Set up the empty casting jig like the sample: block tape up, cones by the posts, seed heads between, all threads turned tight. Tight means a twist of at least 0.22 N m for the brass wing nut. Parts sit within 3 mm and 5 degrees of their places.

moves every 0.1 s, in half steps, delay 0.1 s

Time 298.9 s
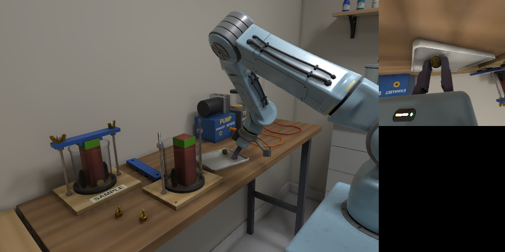C516 R537597472457588519461501408021e527493417

R489432481491504492500e497450446
R479420470486508484500
R475412465484510480500
R474410462482510479500e494452416
R474410462482510476500e491464418
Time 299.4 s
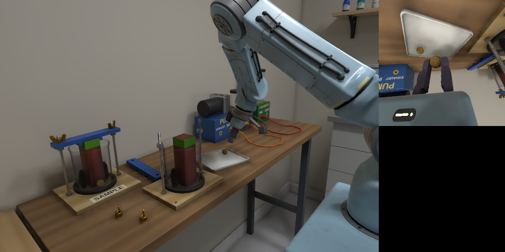C516 R532576465468594512455496411021e527479401

R472412458482510477500e492472424
R466420450482510477500e489480424
R456434439483512475500e484492425
R445456430483512475500e475506427
R441476422483512475500e470518431
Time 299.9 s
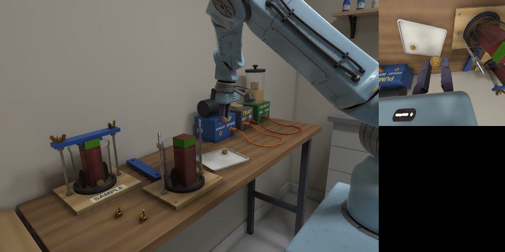C516 R523555451491600498444493417021e525472379

R438494418485510476500e469524437
R435502416486510477500e469528440
R437508417487510475500e471532446
R442512420487510475500e472534454
R450512433489510481500e478528467
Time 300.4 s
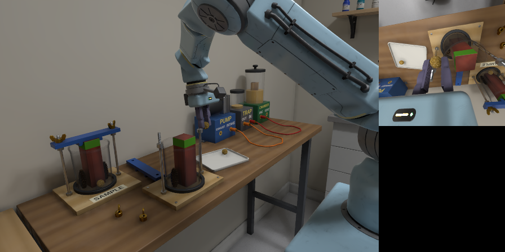C516 R506554429513598485435497424021e517478362

R460510448493508486500
R476508468494504491500
R487506482496502495500
R494502494
R496500495
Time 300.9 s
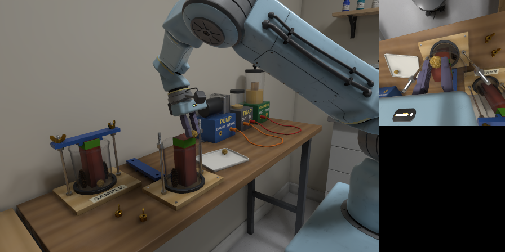C516 R498556418522595479431500428021e513483356

hold
hold
hold
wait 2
R501516503
R501530503
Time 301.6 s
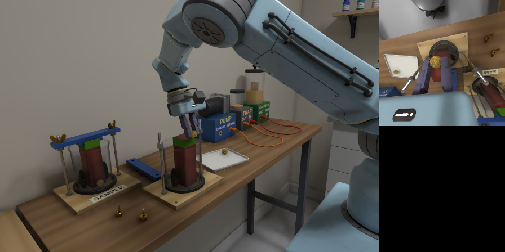C516 R498557418522595479431500428021e513483355

R499530502
R500520500
R500510500
hold
hold
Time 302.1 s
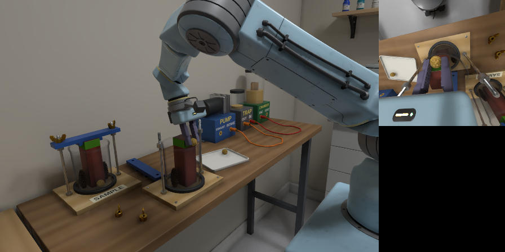C516 R498562418522595479431500428021e511486356

R500500500500500500510
R500500500501500498505
hold
hold
hold
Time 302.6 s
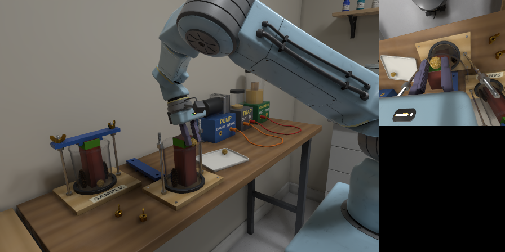C516 R498562418523595479431501428026e511487356

hold
R500476500e506492499
R494454501498500499532e512480503
R476450508497500498500e510484518
R459462516495500497500
R458490518496500495500
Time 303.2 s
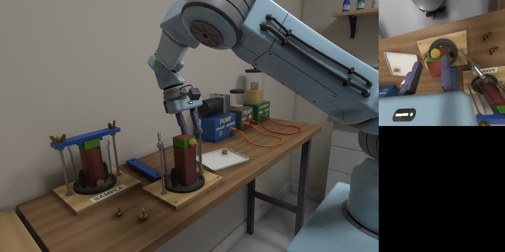C516 R494554420524595478431500428047e512484357

R468512513498500496500
R479518508497500498500
R488512504
R493504503
hold
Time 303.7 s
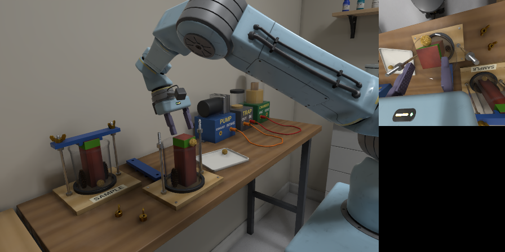C516 R488555422526593475431500428058e510488364

hold
hold
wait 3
R502516497
R506532494500498500500
R509536494
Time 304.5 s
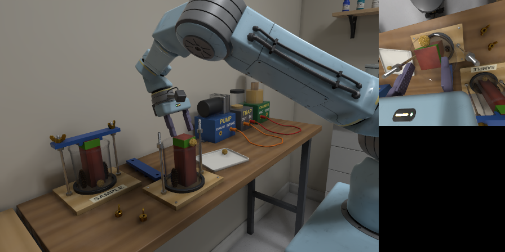C516 R488558422526593476431500427058e509489364

R509532496e488520492
R509522501
R505512503
R503504502
hold
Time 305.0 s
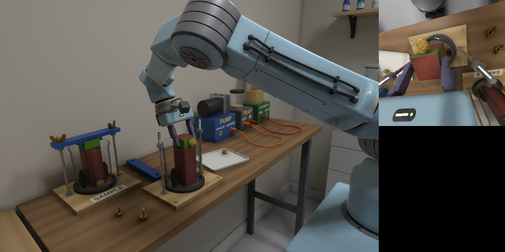C516 R490564422526593476432500427058e507492362

hold
R500500500500500500480
hold
hold
hold
hold
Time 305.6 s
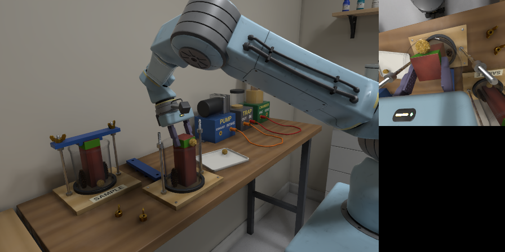C516 R490564422526593476432500427047e507492362

hold
hold
hold
R497498501497500498500
R496496502494500494500
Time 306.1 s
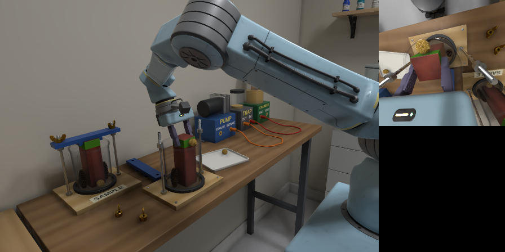C516 R490564422526593476432500427046e507492362

R497496505493500493500
R495496504494502494500
R495496504495502497500
R495498504497500498500
R495498504498498496500
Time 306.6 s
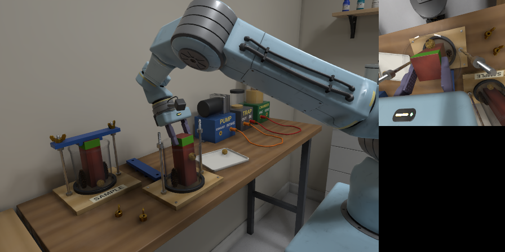C516 R489563423530590470431499428046e507493367

R495498504498500496500
R497498505
R497500505498500499500
R496500502
R496498502
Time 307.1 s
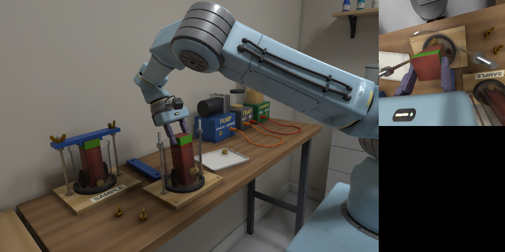C516 R487563424532589468431499427046e507494370

R498498503
R497498505
R497500505
R498500503
R496498502
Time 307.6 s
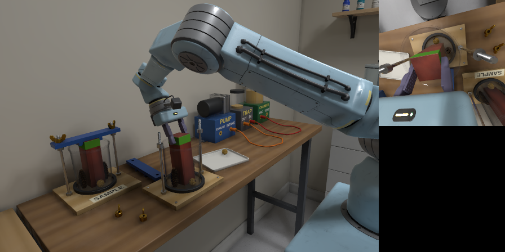C516 R486563425532589468431499427046e507495372

R496498502
R496498502505500503500
R498500503507500507500
R498500503509500508500
R499500502509500508500
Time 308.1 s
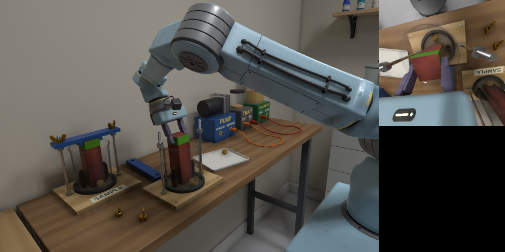C516 R486563425529591472432499427046e507495371

R498498499507500504500
R500498500503500502500
hold
hold
hold
R500500500
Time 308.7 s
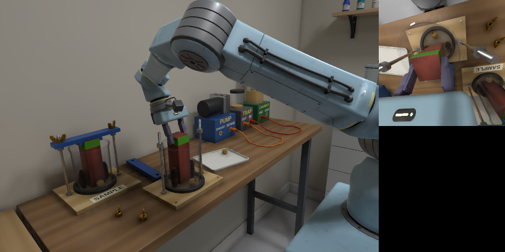C516 R485564426526593475431500427046e507494368

R502502501500502500500
hold
hold
hold
R500502500500500500512
hold
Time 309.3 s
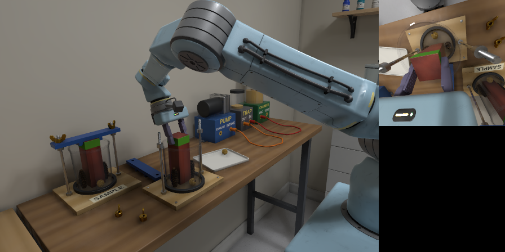C516 R485564426525593475431499428046e507494368

hold
hold
R500500500
R497500498e497506493
R494500494
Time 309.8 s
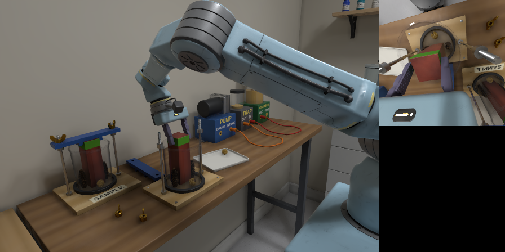C516 R485564426525593475431499428058e507494368

R494500494
hold
hold
R500472500
R503446502500498500500
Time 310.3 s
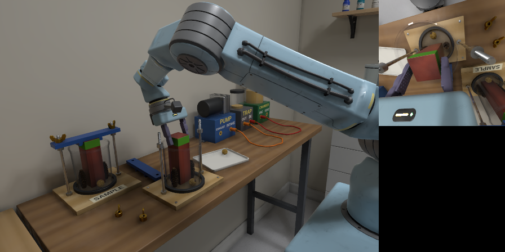C516 R485564425525593475431499428058e506495367

R512446515501490503500
R520462532502478504476
R532482561506460506500e514482523
R543496589506444509500e513488539
R547506601506438509500e515488547
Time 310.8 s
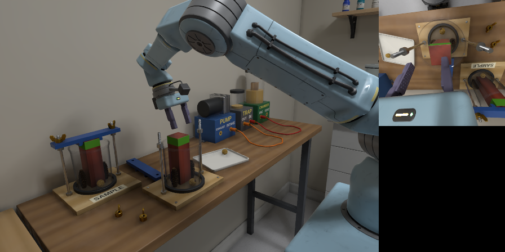C516 R489553432526595482445499417058e511487371

R551510602508436505500e516488548
R554522594508434503500e516492541
R558534587507432500500e514494537
R563548576508432495500e511496531
R566560564509434494500e510496525
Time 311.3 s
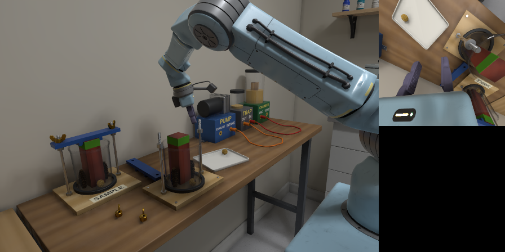C516 R503558459527596504503503400036e515484383

R566568552508436491500e509500527
R567572548508438488500e509502530
R566576545507438485500e510508537
R565574544507440485500e511510543
R556562538507450485500
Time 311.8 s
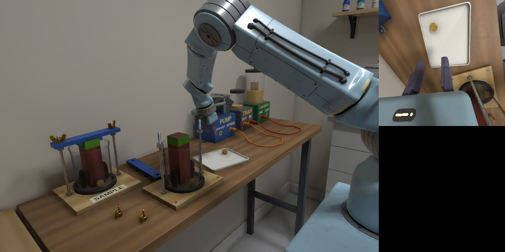C516 R522576474527592527561505421034e518485393

R547550530506460487500
R529534518504474490500
R517518511503486495500
R507508504501492498500
R503504502
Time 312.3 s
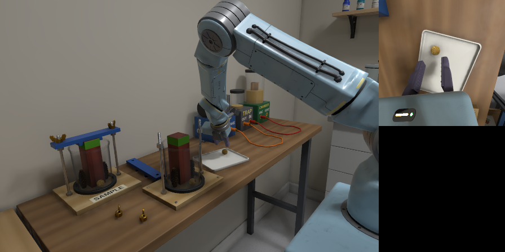C516 R532588481526588539583500445034e520488401

hold
R500500500
hold
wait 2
R502516508501500498496
R505532518
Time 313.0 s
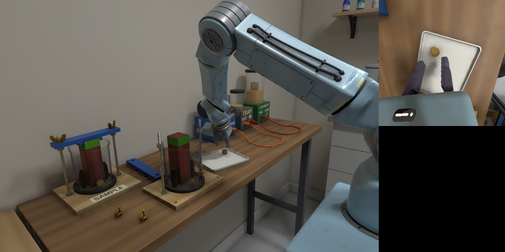C516 R533589482525588539584500446034e521488402

R507538519
R506532516
R502524511
R499514509
hold
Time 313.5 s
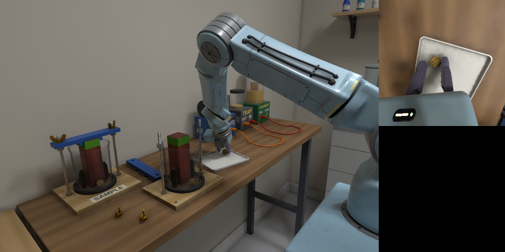C516 R534597486526588540584500446030e520494408

hold
R500500500500500500488
hold
hold
R500500500500500500495
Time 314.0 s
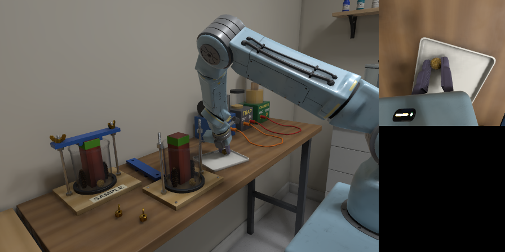C516 R534598487526588540584500446021e520495408

hold
hold
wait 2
R496478495497496501500
R489456488496492500500
R466448468489478498500
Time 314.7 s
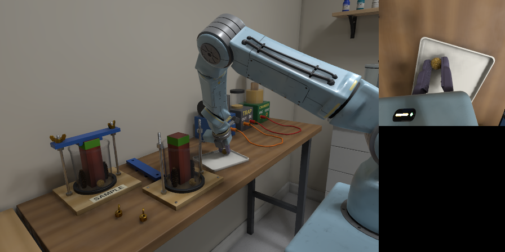C516 R533596486525588539585499447021e520493408

R442452449482462495500e518444464
R433452441479454496500e523444465
R428452442481450497500
R421452449482450498500
R416454456482452498500
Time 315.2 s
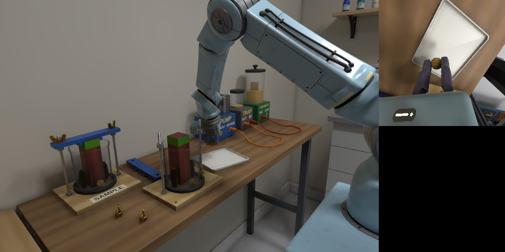C516 R519582473515593533598491481021e526478399

R415454458484450499500e537466502
R417454459485448502500e544468516
R422450450486448503500e551468521
R429450440488446504500e554468520
R442452427490446505500e554468516
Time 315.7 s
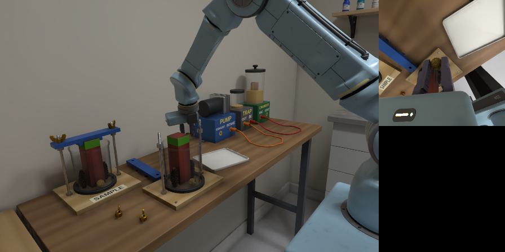C516 R496569460502597523595491530021e537469400

R455454422490450505500e554468513
R469462430492458505500e547476511
R477472443495466504500e537484512
R486484463498480503500e524492511
R493492481499490502500e513496509
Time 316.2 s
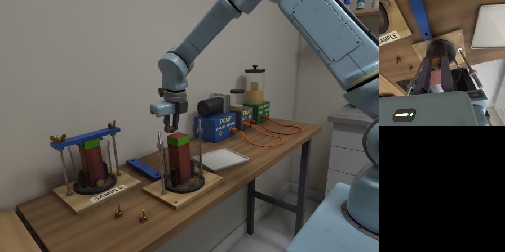C516 R485558441490599514573498568021e550461403

R498498492497494501500e507500507
R498498496e505500508
Re504500505
hold
hold
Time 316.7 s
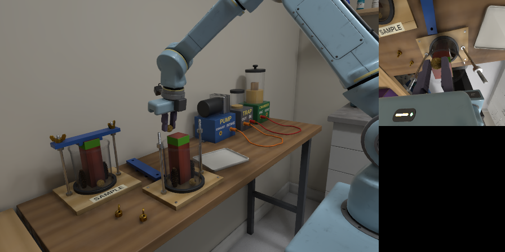C516 R483556439488599512569500572021e552461405

hold
hold
R503516499e501506510
R504530498e500510519
R503530499502500501500e499510516
R500518500
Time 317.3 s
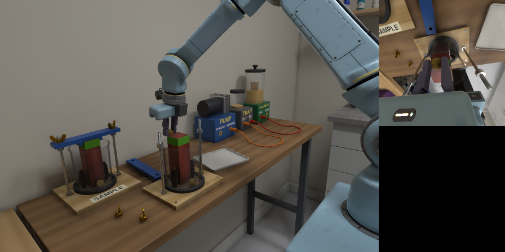C516 R484561438488599512569500572021e552462407

R501510498
hold
hold
hold
R500500500500500500510
R500500500500500500505
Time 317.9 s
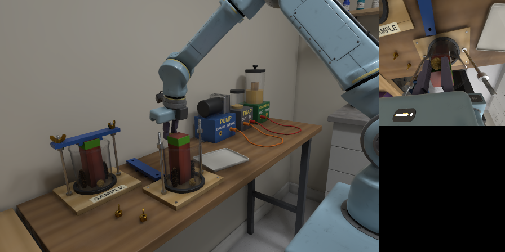C516 R484562438488598513569500572021e552463408

hold
hold
hold
hold
R500478500
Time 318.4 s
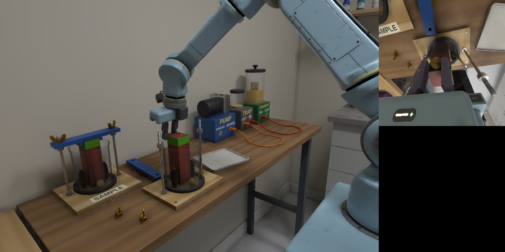C516 R484562438488598513569500572026e552463408

R504458498502500501532
R525464490507500507500
R543480485513500513500
R546492484512500515500
R536498485511500512500
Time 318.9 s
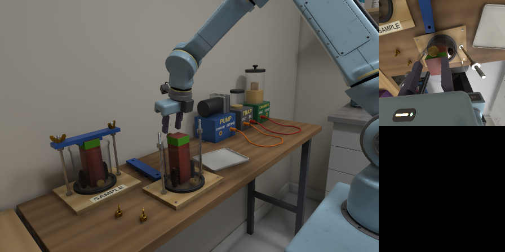C516 R489556436482597518569499572047e558457402

R523502491507500507500
R510502495504500505500
R506500502
R503500499
hold
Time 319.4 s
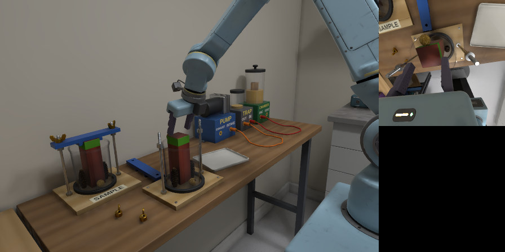C516 R495555434476594524569500572058e562452397

hold
hold
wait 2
R497516505
R494532510
R492536509
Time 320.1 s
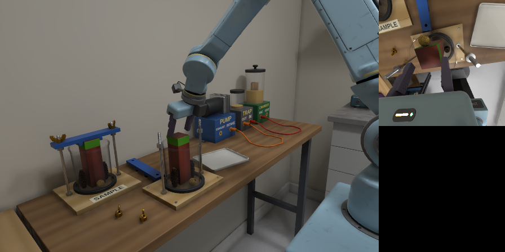C516 R495558435476594523569500572058e562453398

R492532505502500501500
R493522500
R495512497
R497504498
hold
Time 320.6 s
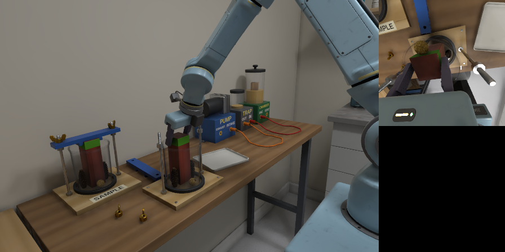C516 R493564436475594524569500572058e556456400

hold
R500500500500500500480
hold
hold
hold
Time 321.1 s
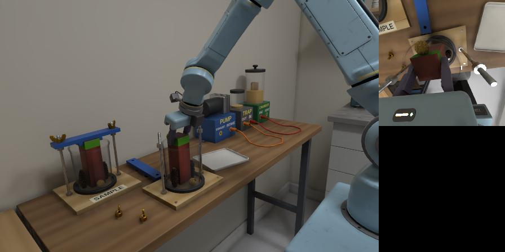C516 R493564435475594524569500572047e556456399

hold
hold
hold
hold
R501498498503500502500
R503496495506500506500
